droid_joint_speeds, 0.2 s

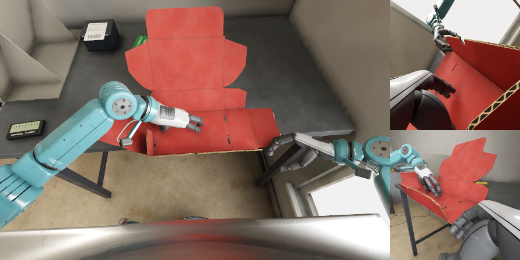R joints -13 33 14 106 96 -74 -28, 314 -250 857, -25 67 -70, 86 48 16, 36, tips 15 21 124, 21 73 125, 5 72 125. L joints 36 28 -48 107 60 -64 -46, 424 29 869, 24 -12 -96, 4 99 -11, 96, tips 12 14 122, 21 -103 125, 4 -104 126. Torso joints 328. Base. Camera 126 -3 1367, 50 -2 -86, -4 -100 0

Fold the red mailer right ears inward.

[0.29, 0.07, -0.14, -0.25, 0.06, -0.13, -0.03, 0.61, 0.000, 0.000, 0.000, 0.000, 0.000, 0.000, -0.001, 0.006, 0.001, 0.01, 0.00, -0.01, 0.01, -0.03, -0.01, 0.03, 0.10, 0.004, -0.008, 0.004, 0.000, 0.000, 0.000, 0.000, 0.000, 0.000, 0.000, 0.000, 0.000, 0.00]
